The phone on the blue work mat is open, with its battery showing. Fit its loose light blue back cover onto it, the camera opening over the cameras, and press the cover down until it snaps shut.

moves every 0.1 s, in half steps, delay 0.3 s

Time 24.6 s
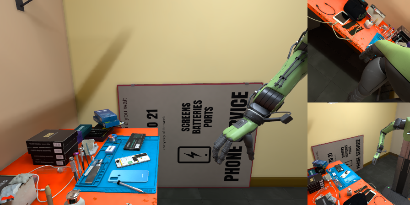C514 R567580385500600500401500489096t515488623i521606624m504606625r487607622e645491419

hold
Rm500498500
Ri498500500m500481499r500489501
Ri496500500m500456485r500458494
Ri495500500m502446462r502437467
Rm502460457r503451448
Ri498500500m502484470r502480459
Rr501497480
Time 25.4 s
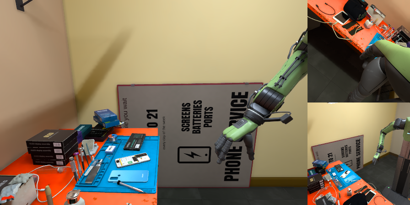C514 R567580385500600500401500489085t515488623i518605624m504571616r487575619e645491419

Rm500499494r500499493
Rt500501500i500499500m500500496r500500495
R493494503500498502500t500505501i500496501m500500497
R482488508499494504500t500507501i500495501
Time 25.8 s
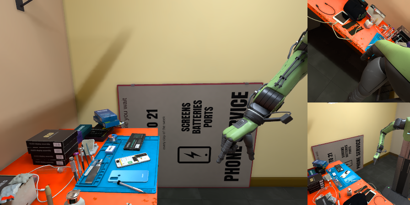C514 R567580385500600500401500489072t515488623i515605624m506544578r490540570e645491419

R469480511499490506500t500508502i500491502m500500499r500500499
R460476513499486506500t500521503i500478503m500500497r500500497
R454472514498484508500t500508501i500492501m500500499r500500499
R450468513498482508500t500516501i500485501m500500498r500500498
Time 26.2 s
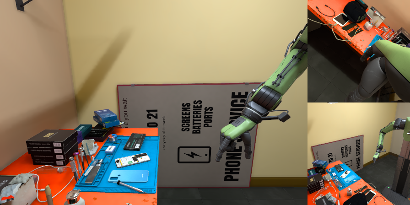C514 R565578386498600499401498486063t515494624i515600625m506544575r490540567e642489421

R442464511498480508500t500490498i500510498m500500502r500500501
R438460510496478509500i500511498
R434456511496474507500r500500502
R430452510496474507500
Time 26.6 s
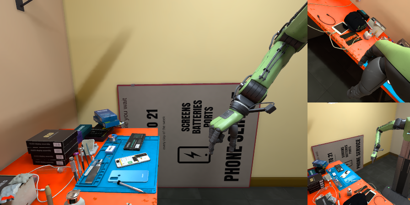C514 R555572388494600498404493474039t515510626i515583627m506544572r490540564e631482429

R426450509496472507500
R425444511496472507500
R425440511498472508500
R425434513498472508500
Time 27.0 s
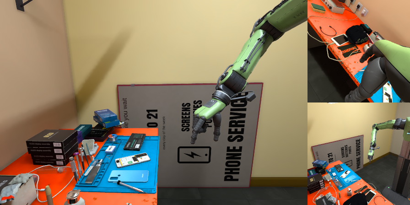C514 R540563390489599493411487457058t515497624i515596625m506544575r490540566e614470435

R426430515501472506500
R428424518503472507500
R432422519503474507500
R433418521504476507500
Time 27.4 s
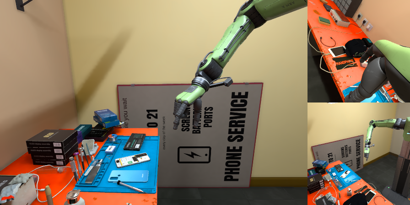C514 R524550393486598489422482440058t515497624i515596625m506544575r490540566e597457436

R437416522506476508500
R441414523506478508500
R445412524508480508500
R447410524508482508500
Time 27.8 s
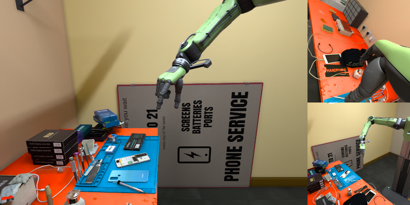C514 R510533397484598489436481426058t515497624i515596625m506544575r490540566e585443433

R451410523510482511500
R455410524510484511500
R460412523512486511500
R464414522512486511500
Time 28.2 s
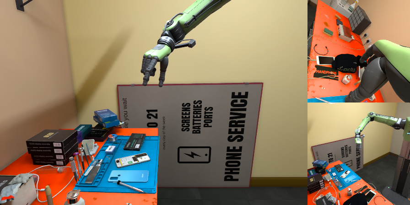C514 R498514402479598492448482416058t515497624i515596625m506544575r490540566e578432428

R466414521513488513500
R471418520513490513500
R473422518513490513500
R475426517514492511500
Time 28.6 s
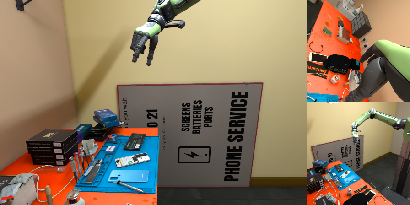C514 R489496407472596497459485410058t515497624i515596625m506544575r490540566e575423423

R477430517514492511500
R478434515514494511500
R481442512512494511500
R484448508512494511500
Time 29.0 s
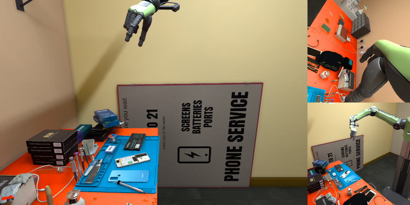C514 R483479412463593504467491406058t515497624i515596625m506544575r490540566e573416419

R484454508510496511500
R486462507510498511500
R490476506
R495490503503498503500
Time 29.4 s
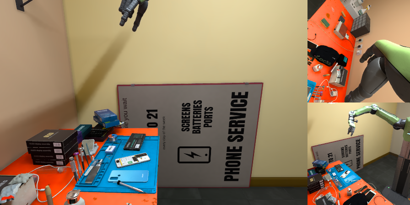C514 R479467414456589510472497404058t515497624i515596625m506544575r490540566e573411416

R500498500
R500500498500500500500
hold
R500502500
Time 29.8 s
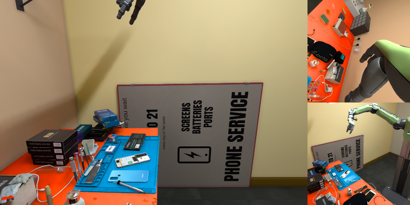C514 R477463415452587513473499404058t515497624i515596625m506544575r490540566e572409415

R500508500
R500518500e500516502
R500528500e500528500
R500536500e500538500
R500540500e500540500
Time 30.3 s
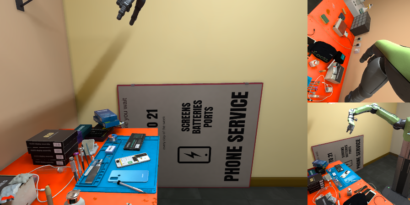C514 R477464415452587513473499404058t515497624i515596625m506544575r490540566e572409415

R500548498e500544502
R500550498e500546502
R500548500e500546502
R500548500e500546500
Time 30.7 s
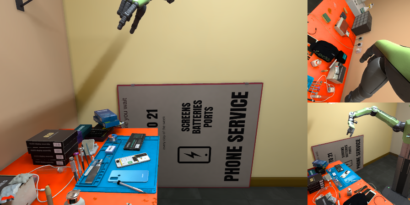C514 R477472415452587513473499404058t515497624i515596625m506544575r490540566e572416415

R500544500e500544500
R500544498e500544500
R500542498e500544500
R500544498e500544500
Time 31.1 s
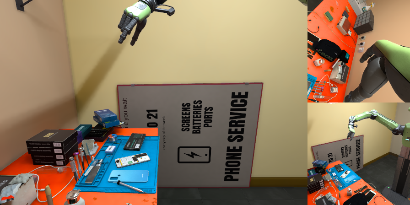C514 R477483415452587513472499404058t515497624i515596625m506544575r490540566e572426415

R500542500e500542500
R500540500e500540500
R500538500e500540500
R500538498e500540500
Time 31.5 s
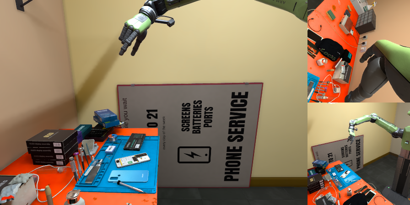C514 R477492415452587513473499404058t515497624i515596625m506544575r490540566e572435415

R500538498e500540500
R500538498e500540500
R500542500e500542500
R500542500e500542500
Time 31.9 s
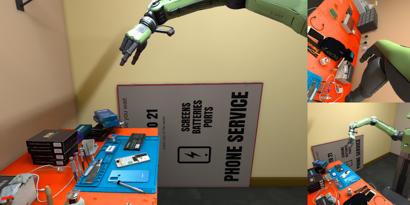C514 R477500415452587513473499404058t515497624i515596625m506544575r490540566e572444415

R500540500e500542500
R500540500e500542500
R500542500e500542500
R500542498e500542500
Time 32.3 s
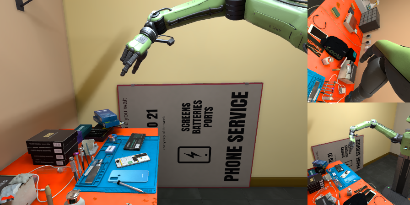C514 R477509415452587513473499404058t515497624i515596625m506544575r490540566e572452415

R500544498e500544500
R500544500e500544500
R500542500e500542500
R500542500e500542500
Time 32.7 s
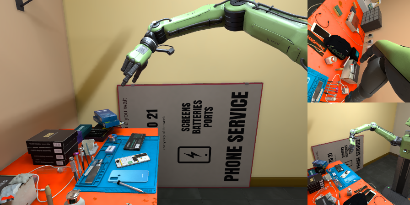C514 R477518415452587513473499404058t515497624i515596625m506544575r490540566e572461415

R500540498e500542500
R500540500e500542500
R500534500e500540498
R500528500e500536498
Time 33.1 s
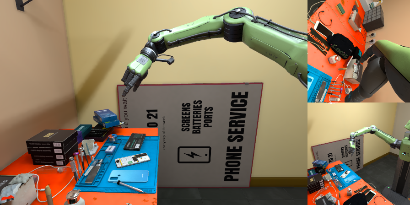C514 R477527415452587513473499404058t515497624i515596625m506544575r490540566e572470415

R500518498e500526498
R500510498
hold
hold
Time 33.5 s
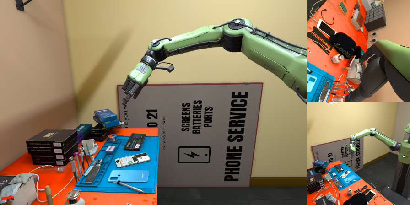C514 R477534415452587513473499404058t515497624i515596625m506544575r490540566e572478415

hold
hold
R500502500
R500508500e500510500
R500518500e500518500
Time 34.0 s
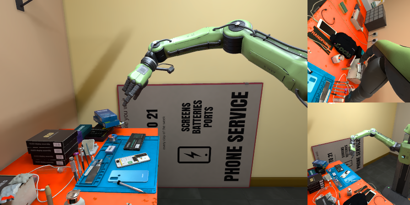C514 R477534415452587513473499404058t515497624i515596625m506544575r490540566e572480415

R500528500e500528500
R500534500e500536500
R500542500e500544500
R500548500e500546500
R500556498e500548502
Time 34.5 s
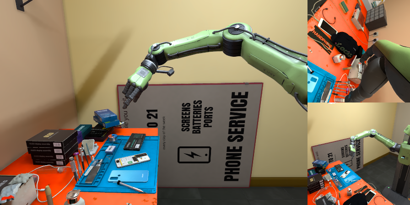C514 R477538415452587513473499404058t515497624i515596625m506544575r490540566e572483415

R500552498e500546502
R500544500e500544500
R500544500e500544500
R500546498e500544500
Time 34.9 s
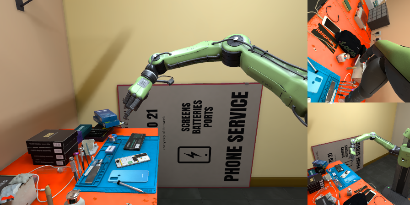C514 R477548415452587513473499404058t515497624i515596625m506544575r490540566e572493415

R500542500e500542500
R500538500e500542500
R500540500e500544500
R500546498e500544500
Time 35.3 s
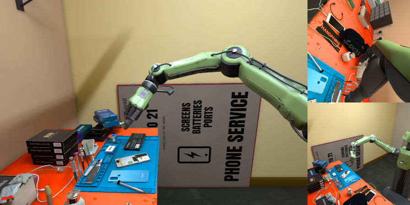C514 R477558415452587513473499404058t515497624i515596625m506544575r490540566e572502415

R500544500e500544500
R500544500e500544500
R500542500e500544500
R500544498e500544500
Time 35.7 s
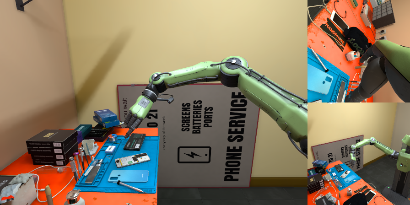C514 R477566415452587513473499404058t515497624i515596625m506544575r490540566e572511415

R500546498e500544500
R500542500e500544500
R500542500e500544500
R500542500e500544500
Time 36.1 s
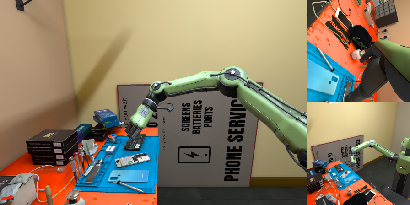C514 R477576415452587513473499404058t515497624i515596625m506544575r490540566e572520415

R500546498e500544500
R500544500e500544500
R500544500e500544500
R500542500e500542500
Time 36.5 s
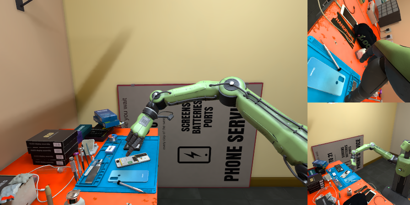C514 R477585415452587513473499404058t515497624i515596625m506544575r490540566e572530415

R500540498e500540500
R500540500e500540500
R500540500e500540500
R500536500e500540500
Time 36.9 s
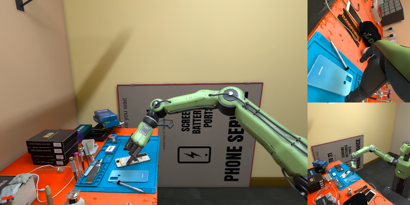C514 R477594415452587513473499404058t515497624i515596625m506544575r490540566e572539415

R500530500e500538498
R500522500e500530498
R500514498e500518498
hold
